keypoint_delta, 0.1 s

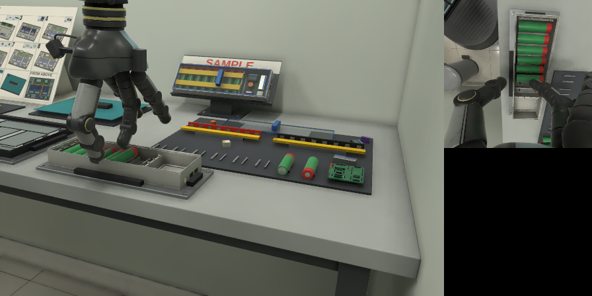R -176 204 583, -5 100 3, 36 -1 93, 45, tips 0 -35 176, 30 124 157, 0 33 178, -30 124 157. Base. Camera 269, 1 34 94, 100 -2 0

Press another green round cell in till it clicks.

R494504500509500490512501498t500500500i500500500m500500500r500500500 B500500500
